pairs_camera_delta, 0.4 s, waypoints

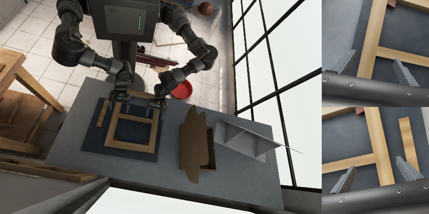R -259 13 911, -24 74 63, -97 -20 -14, 91. L -41 57 944, -24 74 63, -97 -19 -15, 86. Base. Camera 1803, 21 -38 -90

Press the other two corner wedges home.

R: position x=+14 y=-92 z=+42 rotation rx=+2.3 ry=+0.1 rz=+0.5 | L: position x=+11 y=-93 z=+43 rotation rx=+1.8 ry=+0.5 rz=+0.8 | base forward=+0 left=+0 turn_left=+0.0
